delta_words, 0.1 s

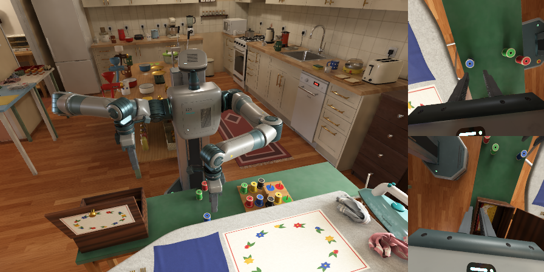R -308 598 725, 1 100 0, 29 0 -96, 20. L 17 745 632, 0 100 1, -15 -1 99, 43. Base. Camera 1633, -2 54 84, 100 3 0

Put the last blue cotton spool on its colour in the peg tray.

R right 0 L left 21 down 6 near 15 tipaway 0 B500500500
